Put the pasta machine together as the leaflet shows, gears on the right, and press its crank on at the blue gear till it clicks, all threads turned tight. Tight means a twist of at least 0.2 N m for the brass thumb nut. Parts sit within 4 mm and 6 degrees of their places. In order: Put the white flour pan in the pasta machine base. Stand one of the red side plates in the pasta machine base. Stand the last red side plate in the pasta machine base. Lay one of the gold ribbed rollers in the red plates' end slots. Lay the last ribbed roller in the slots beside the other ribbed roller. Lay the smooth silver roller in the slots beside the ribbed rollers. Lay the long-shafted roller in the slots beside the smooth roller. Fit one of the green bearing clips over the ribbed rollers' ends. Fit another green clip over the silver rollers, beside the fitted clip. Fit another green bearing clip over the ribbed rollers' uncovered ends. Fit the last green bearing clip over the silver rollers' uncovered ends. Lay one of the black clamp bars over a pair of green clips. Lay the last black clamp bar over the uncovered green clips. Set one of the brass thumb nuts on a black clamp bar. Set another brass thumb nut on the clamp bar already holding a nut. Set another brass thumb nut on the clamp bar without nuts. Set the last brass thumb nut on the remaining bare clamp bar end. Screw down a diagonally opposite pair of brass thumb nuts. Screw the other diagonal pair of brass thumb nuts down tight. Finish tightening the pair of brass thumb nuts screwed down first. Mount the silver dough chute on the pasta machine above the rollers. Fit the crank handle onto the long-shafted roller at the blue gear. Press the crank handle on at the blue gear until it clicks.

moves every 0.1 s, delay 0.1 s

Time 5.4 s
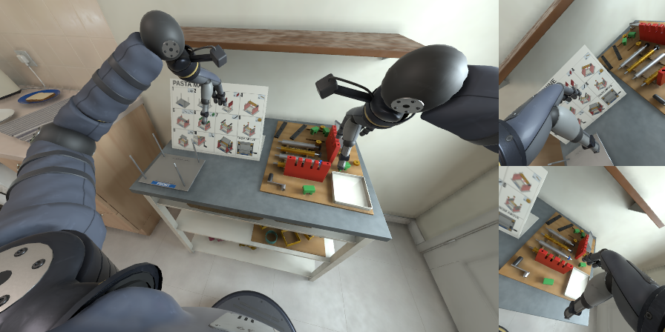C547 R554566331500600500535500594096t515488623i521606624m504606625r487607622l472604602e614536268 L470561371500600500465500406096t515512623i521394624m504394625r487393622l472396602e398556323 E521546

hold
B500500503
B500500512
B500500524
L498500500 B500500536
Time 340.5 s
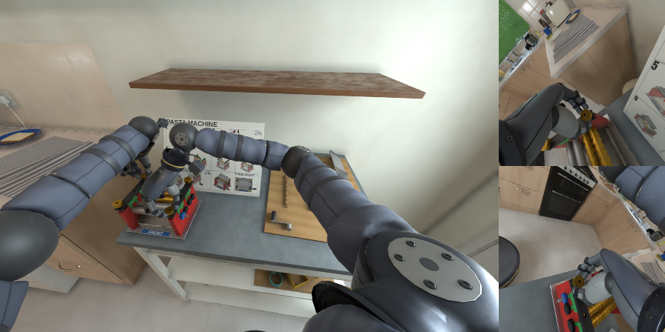C539 R438598327500600499422499438020t515528625i524562626m506562625r490540566l479539559e531570345 L401598365500600500598500480020t515472624i524437625m506439625r490460566l479461560e414555279 E467539

Ri499495498m500494498l501500497 Lt500488497i499506498m500504498l501500497
R499500499500501500500r500500497l501500497 L500500500500501500500i499508498m500505498r500500497
R500500499500510500500t502513497r500500497l501500497 L500500500500510500500i499507498r500500497l501499497e486498493
R500500499500522500500 L500500500500522500500
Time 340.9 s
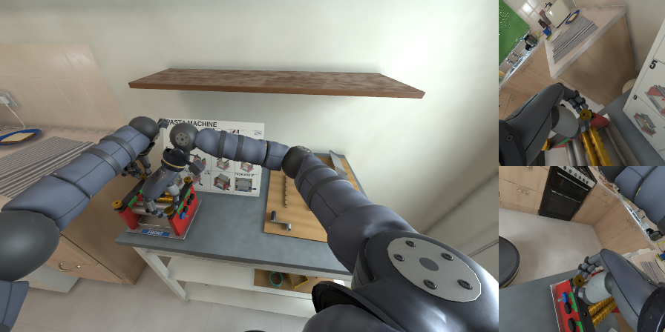C539 R438599327500600499420499440018t515529624i524562625m507561625r491540562l479539556e531570345 L401598365500600500597500477018t515471624i524437625m506439625r490460562l479461557e414555279 E467539

R500500499501534499500r500500497l500500498 L500500499500534500500r500500497l500500498
R500500499501543499500 L500500499500543499500l500500498
R500500499500547500500r499501497l500501498e508499501 L500500499500547499500r500499497l500500498
R500500499500549501500 L500500499500548499500e470506476
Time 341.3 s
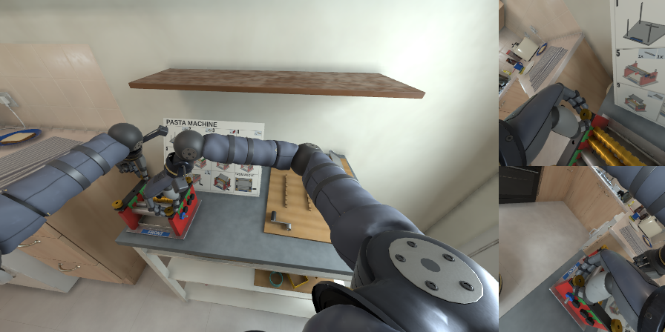C539 R438599327501600500401501489018t514529625i524562625m507561625r491540559l479539553e537568346 L401598365500600499572500430018t515471624i524437625m506439625r490460559l479460554e400556271 E467539

R500500499500549500500 L500500499500548499500t501490498r500499498l500499498
R500500499500546500500r500501499l500501499 L500500499501546499500e485503487
R499500499501543500500t502511498i499496499m499495498 L500500499501543499500t501492498i499506498r500499499
R500499499501535500500t501504499i500499499m500498499 L500500499501534500500t500497499i500502499m500502499r500500501l500500501
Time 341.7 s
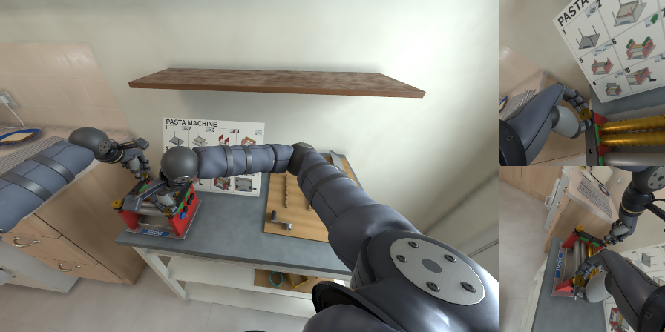C539 R438598327500600499417500556018t514529625i524562625m507562625r490541557l479541552e533568346 L401598365500600500510500400018t515470624i524436625m506439625r490459557l478459552e390558263 E467539

R500500499500523500500t500499500i500501500m500501500r500499501l500499501 L501500499500523500500t499501500i499500500m500499500l500501501
R500500499500506500500t500498500i500502500m500502500 L502500499500506499500t499502500i500498500m500498500
R501500499501489499500t501497500i500503500m500503500 L502500500500489499500t499504500i500498500m500497500
R501500500501473499500t501497500i500505500m500504500 L502500499499473500500i500497500m500497500e500504499
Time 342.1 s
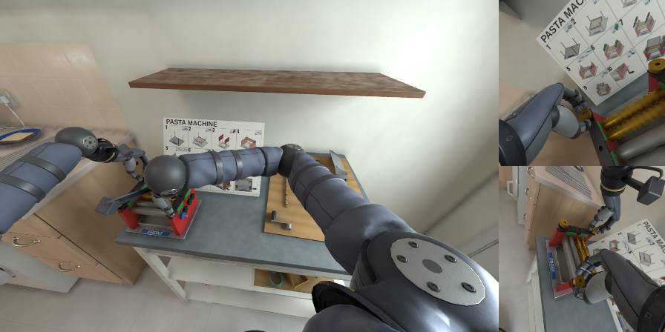C539 R438598327500600500432500573023t514526625i524564625m506564626r490540558l478540552e526568345 L401598365500600500487500401022t515472624i524434625m506437625r490459558l478460552e390560263 E467539

R501500500500461500500i500503500 L501500500499461500500t500501500i500498500
R501500500499456500500m500503500 L501500501500455500500
R501500501499454500500r500500503l500500503e523494503 L500499501500453501500
R500499501500453501500t501501499i500501500r500500504 L500499500500452501500m500498500r500500502l501500502
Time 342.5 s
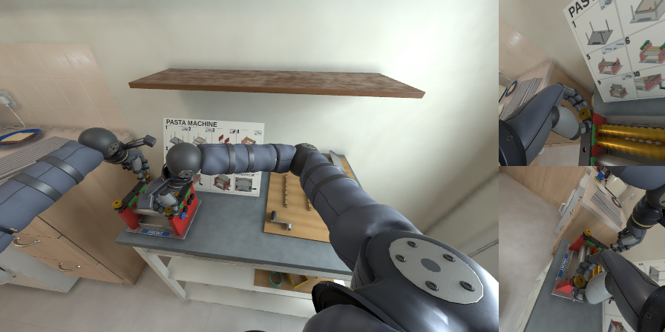C539 R438599327501600500403501524029t514524625i524567625m506568626r490540558l478540553e535568346 L402598365501600500543500410026t515474624i524432625m506434625r490459558l478460552e391560264 E467539

R500499501500453501500r500499503 L500500500500452501500
R500500501499454501500t500505500i500497501m500496500r500500506l501499505 L500500500500453501500t500497500i500504500m500504500r500501508l501501507
R500500500499460501500t500504500i500496500m500494499 L500500500499460500500t500496500i500505500e540487524
R500499500500469501500t500504500i500494500m500494500r500501503 L500500500499469500500t500496500i499505500m500505500
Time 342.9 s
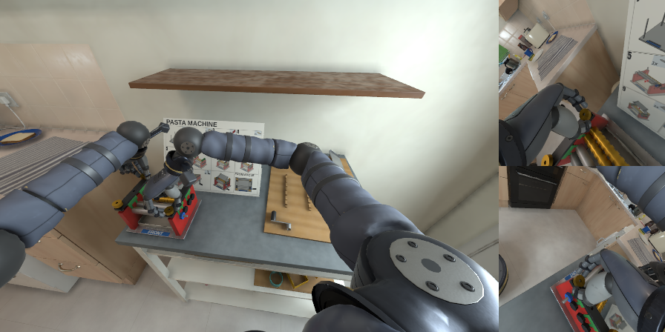C539 R438599327500600500410500457025t515527624i524567626m506566626r490540565l479539558e536568346 L402599365501600501591500458023t515472624i524434625m506435626r490460564l479461558e404557274 E467539

R499499500500482500500t500502500i500494500m500495500 L500498499500481501500t500501500i499505500m500500499
R499499499500493500500t500499500i500495500m500500499 Li500505500m500500499
Rt499503499i500499499m500498499 Lt501497499i500502499m500504498l500500499
Rt500508498i499498499m500497499r500500499l500501499 Lt501491498i499504498m500506498r500499498l500500498
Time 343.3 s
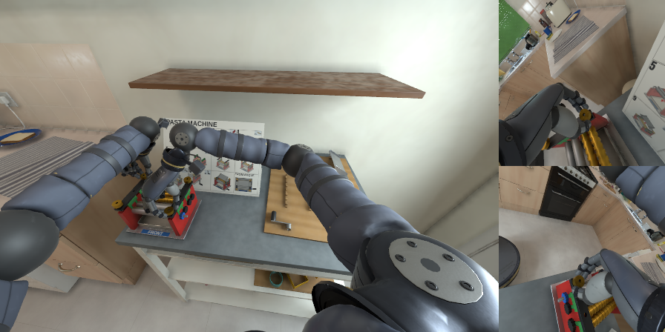C539 R438598327500600500422500438021t516526625i524562626m506563625r490540566l479539560e532569346 L402598365500600500598500480021t515472624i524438626m507436625r490460566l479461560e415554279 E467539

R501500500500502500500t500511498i499497499m500495499r500500497l500500497 L500500499499501500500t501487497i498505498m499507498r500500497l501500497
R500500500500511500500l501500497 L500500500500511500500t501492498i499504498m500505499r500500497
R500500500500522500500r500500497l501500497 L500499499500522500500m500504499r500500497l501499497
R500500500501534499500m499495498r500500497l501501497 L500499499500534500500r500500497e462501480
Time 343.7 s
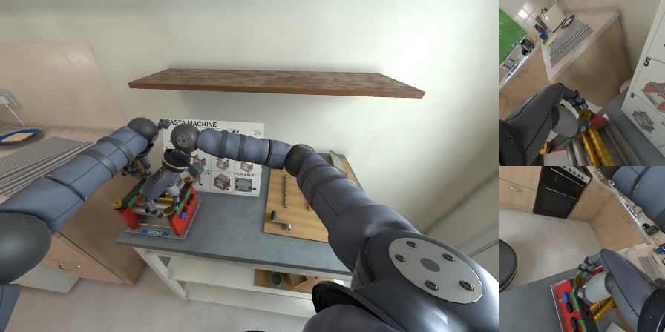C539 R438599327500600500412500452019t515529625i524562626m507563626r490540563l479539556e535568346 L401598365500600500593500464018t516470624i524437625m506437625r490460563l479461556e408555276 E467539

R500500500500542499500r500500497e515497502 L500500500500542499500t499493499i499505499r500500497l500500498
R500501500500547500500i500496499m499494498r500500497l500500498e504513498 L500500500500547499500t498492498i499506499m500505498r500500497l500500498
R500501500500550500500t501510497r500500497l500500498e492518496 L500500500500550499500t498491498l500500498
R500500500500550500500t501511497i499495498m500493497l500500498 L501500500500550499500t498490497i499507498m500506498r500499497l500499498
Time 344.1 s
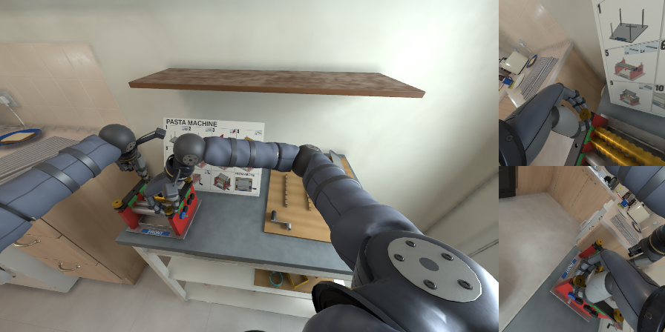C539 R438598327500600500400500508018t515529625i524562626m506563625r491540560l479540554e538569346 L402598365500600499558499418018t516470624i524437625m506437625r490460559l479460554e396556269 E467539

R500500500500547500500r499501498l500501498 L500500499501547499500i499506498e485505487
R500500500500543500500t501508498i499496499m500494498l500501499e473494498 L500500499501543499500t500493498i499505499m500505498
R501499500501533500500t500503500i500499500m500498500r500500501l500500501 L500499499501533500500t500498500i500501500m500502500r500500501
R501499500501521500500t500499500i500501500m500501500 L501500500501521500500t501501500i500499500m500499500r500501501l500501501
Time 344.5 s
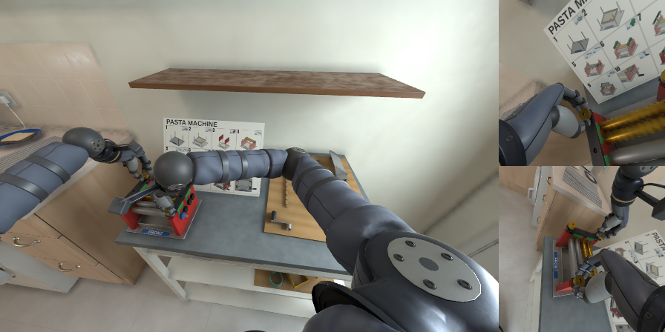C539 R438598327500600500427500568018t515529624i524562625m506563625r490541557l479541552e529571345 L402598365500600500495500400018t515470624i524437626m506437625r491459557l479460552e390558262 E467539

R500500500500504500500t500498500i500502500m500502500 L500500500500504499500t500502500i500498500m500498500r500501501
R500500500500488499500t500497500i500504500m499503500 L500500499500488499500t500503500i500497500m500497500
R500500500500472499500t500497500i500504500m499504500 L500500499500472500500t500503500i500497500m500497500e498503498
R500500500500460500500i500503500m500503500 L500500500499460500500t500502500
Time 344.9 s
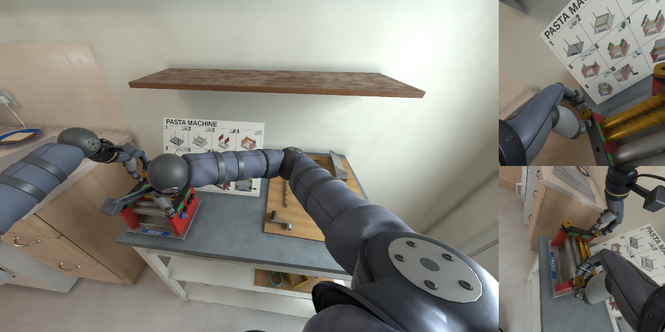C539 R438598327501600500421500561026t515525625i524566625m506566626r490540559l479540553e529570345 L401598365500600500505500400025t515473624i525433626m506433626r491460558l479461553e389560262 E467539

R501500500499454500500t500500499i500503500r500500502l500499502 L500500501500454500500
R501500500499452500500l501498503e522494503 L500499501500452501500i500499500r500500502l500500501
R500500500499451501500r500500502l500499505 L500500500500452501500i499499500l500500503
R499499501499452501500r500500502l500501503 L500499500500452501500r499499504l500500503
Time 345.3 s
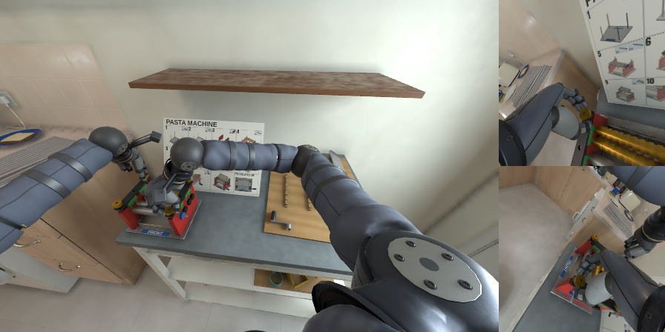C539 R438599327501600500400501504028t515525624i524568625m506568626r490540561l479538555e536569346 L401599365501600500561500421027t515474624i524432626m506432626r491460560l478461554e393559266 E467539

R499499500499454501500t500503501i500494500m500494500r500500505l500501503 L500500500499454500500t500496500i500506500m500506500r499500506l501500505
R499499500499461502500 L501500500499461500500i500506500e542490526
R500500500500471501500t500504501i500494500m500494500 L501500500499471501500t500501500i500506500m500506500r500500503
R500499500500484500500t500506500i500494500m500494500 L500498500499484501500t500501500i500506500m500506500l500500501
